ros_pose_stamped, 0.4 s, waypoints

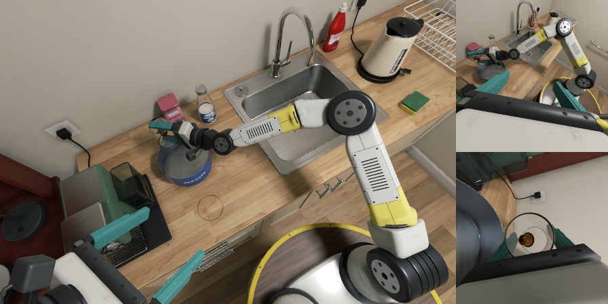R 784 235 1075, 71 67 -19, 11 16 98, 77. L 353 272 1369, 33 -68 -66, -89 -45 2, 110. Camera 243 182 1759, 44 -15 -88, -47 -88 -8
right_pose: {position: {x: 0.7837, y: 0.2352, z: 1.0746}, orientation: {x: 0.289, y: 0.715, z: 0.579, w: 0.265}}
right_gripper: {position: 0.0772}
left_pose: {position: {x: 0.3525, y: 0.2720, z: 1.3692}, orientation: {x: 0.777, y: -0.475, z: 0.348, w: 0.223}}
left_gripper: {position: 0.1100}

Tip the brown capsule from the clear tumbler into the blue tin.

right_pose: {position: {x: 0.7716, y: 0.2328, z: 1.0857}, orientation: {x: 0.180, y: 0.702, z: 0.586, w: 0.362}}
right_gripper: {position: 0.0617}
left_pose: {position: {x: 0.3524, y: 0.2722, z: 1.3692}, orientation: {x: 0.777, y: -0.475, z: 0.348, w: 0.222}}
